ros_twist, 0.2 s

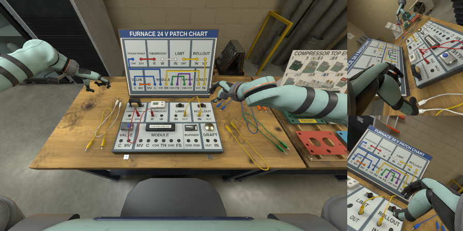R 483 -169 207, 18 35 -92, 98 -6 17, 37, tips 13 15 104, 20 64 106, 6 64 105. L 540 346 192, 0 0 -100, -34 94 0, 36, tips 13 -6 94, 12 -73 95, 5 -37 62. Base. Head 0 49. Camera 120 0 569, 58 0 -81, 0 -100 0

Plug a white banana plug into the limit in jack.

right_twist: {linear: {x: 0.002, y: -0.004, z: -0.002}, angular: {x: 0.00, y: 0.00, z: 0.00}}
right_gripper: {position: 0.037}
right_thumb: {thumb_x: 0.000, thumb_y: 0.000, thumb_z: 0.000}
right_index: {index_x: 0.000, index_y: 0.000, index_z: 0.000}
right_middle: {middle_x: 0.000, middle_y: 0.000, middle_z: 0.000}
left_twist: {linear: {x: 0.002, y: -0.006, z: 0.000}, angular: {x: 0.00, y: 0.00, z: 0.00}}
left_gripper: {position: 0.036}
left_thumb: {thumb_x: 0.000, thumb_y: 0.000, thumb_z: 0.000}
left_index: {index_x: 0.000, index_y: 0.000, index_z: 0.000}
left_middle: {middle_x: 0.000, middle_y: 0.000, middle_z: 0.000}
cmd_vel: {linear: {x: -0.002, y: 0.011}, angular: {z: -0.02}}
head: {pan: 0.00, tilt: 0.00}
